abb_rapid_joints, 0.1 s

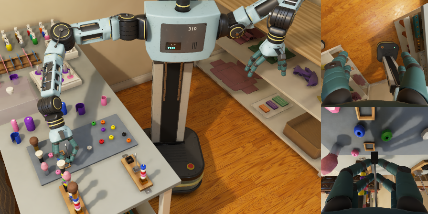R joints 99 83 -124 83 121 -36 -135, 521 -486 66, 52 25 -82, -43 90 0, 10, tips 18 -12 130, 19 14 130, -19 6 128, -19 -6 128. L joints -9 130 31 111 -47 90 -54, 385 276 361, 0 0 -100, 0 -100 0, 112, tips 19 66 131, 19 -66 131, -19 -66 131, -19 66 131. Torso joints 693. Base. Camera 1333 -246 1076, -73 10 -68, 10 99 4
T_ROB_R: MoveAbsJ [99.0,82.7,-124.2,82.7,121.1,-36.0,-134.7], vmax, fine, tool0;
T_ROB_R: g_MoveTo 9.7;
T_ROB_R: Set_thumb [18.2,-12.3,130.4];
T_ROB_R: Set_index [18.6,13.6,130.4];
T_ROB_R: Set_middle [-18.6,6.0,127.7];
T_ROB_R: Set_ring [-18.6,-6.1,127.7];
T_ROB_L: MoveAbsJ [-9.2,129.9,30.7,111.2,-47.1,90.2,-54.3], vmax, fine, tool0;
T_ROB_L: g_MoveTo 111.7;
T_ROB_L: Set_thumb [18.6,66.1,131.0];
T_ROB_L: Set_index [18.6,-66.1,131.0];
T_ROB_L: Set_middle [-18.6,-66.1,131.0];
T_ROB_L: Set_ring [-18.6,66.1,131.0];
Set_torso [692.9];
Set_base [0.0,0.0,0.0];

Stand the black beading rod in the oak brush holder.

T_ROB_R: MoveAbsJ [101.1,83.4,-124.5,94.5,105.0,-33.2,-115.6], vmax, fine, tool0;
T_ROB_R: g_MoveTo 0.0;
T_ROB_R: Set_thumb [18.2,-2.5,126.6];
T_ROB_R: Set_index [18.6,-0.8,123.9];
T_ROB_R: Set_middle [-18.6,-0.5,124.3];
T_ROB_R: Set_ring [-18.6,0.5,124.2];
T_ROB_L: MoveAbsJ [-9.3,129.9,30.7,111.1,-47.1,90.2,-54.4], vmax, fine, tool0;
Set_base [0.0,-0.1,0.0];
